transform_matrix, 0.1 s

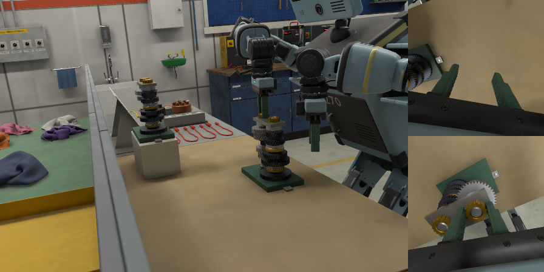R 439 25 219, 0 0 -100, -23 -97 0, 36. L 439 310 189, 0 0 -100, 50 86 0, 60. Base. Camera 969 1089 475, -28 -92 -26, -95 31 -8
right matrix: 0.973 -0.230 0.003 0.439 -0.230 -0.973 -0.001 0.025 0.004 0.000 -1.000 0.219; gripper: 0.036
left matrix: -0.865 0.503 0.003 0.439 0.503 0.865 -0.001 0.310 -0.003 0.001 -1.000 0.189; gripper: 0.060
base: 0.000 0.000 0.000

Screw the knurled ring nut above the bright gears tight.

right matrix: 0.751 -0.661 0.004 0.439 -0.661 -0.751 -0.007 0.024 0.008 0.003 -1.000 0.219; gripper: 0.024
left matrix: -0.864 0.503 0.003 0.438 0.503 0.865 -0.001 0.310 -0.003 0.001 -1.000 0.188
